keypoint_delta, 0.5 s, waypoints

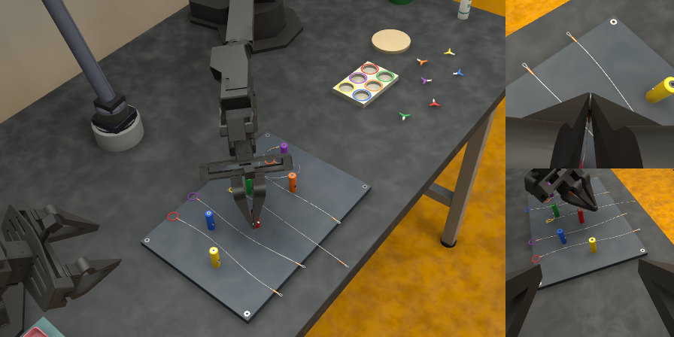R -247 626 465, 65 58 49, 57 6 -82, 66. L -52 756 602, 7 77 -63, -99 0 -11, 1. Camera 819, -5 72 69, 100 7 0

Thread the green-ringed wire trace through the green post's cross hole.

R500500500501500500501500500 L500500498505501501496500500
